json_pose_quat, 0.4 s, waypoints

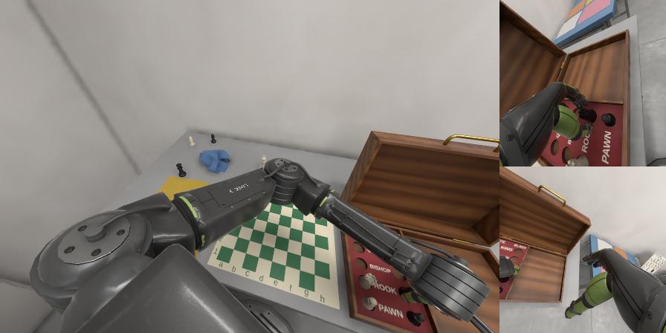R 412 -396 350, 0 0 -100, 100 0 0, 96, tips 15 -12 123, 21 106 124, 4 106 125, -13 107 122, -28 104 102. L 390 -214 50, 1 0 -100, -84 54 -1, 34, tips 15 -22 124, 23 -71 126, 6 -71 125, -10 -40 66, -22 -39 59. Base. Head 37 43. Camera 88 46 538, 58 44 -68, 60 -80 0
{"right": {"position": [0.412, -0.396, 0.350], "rotation": [0.002, -0.707, -0.707, 0.000], "gripper": 0.096, "thumb": [0.015, -0.012, 0.123], "index": [0.021, 0.106, 0.124], "middle": [0.004, 0.106, 0.125], "ring": [-0.013, 0.107, 0.122], "little": [-0.028, 0.104, 0.102]}, "left": {"position": [0.390, -0.214, 0.050], "rotation": [0.003, -0.481, 0.877, -0.004], "gripper": 0.034, "thumb": [0.015, -0.022, 0.124], "index": [0.023, -0.071, 0.126], "middle": [0.006, -0.071, 0.125], "ring": [-0.010, -0.040, 0.066], "little": [-0.022, -0.039, 0.059]}, "base": [0.000, 0.000, 0.000], "head": [0.648, 0.752]}

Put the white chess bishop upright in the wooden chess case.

{"left": {"position": [0.391, -0.209, 0.090], "little": [-0.021, -0.039, 0.060]}}
